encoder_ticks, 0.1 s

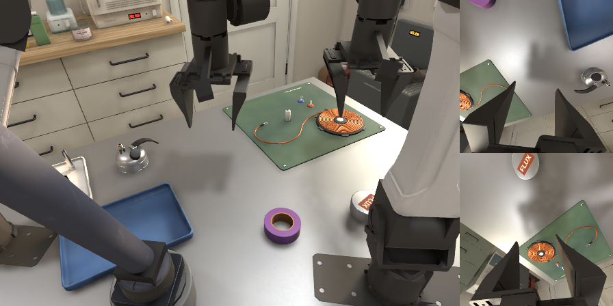R joints 3 4 103 72 89 -2, 313 -285 111, 3 1 -100, -10 99 1, 69. L joints 54 32 67 81 93 53, 269 -27 105, 5 2 -100, 1 100 2, 75. Camera -176 -145 401, 77 15 -62, 15 -99 -6
2087,2089,3217,2862,3065,2022,69,2657,2411,2810,2964,3105,2650,75

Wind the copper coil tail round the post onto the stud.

2118,2107,3200,2865,3061,1972,64,2645,2381,2850,2955,3105,2638,75
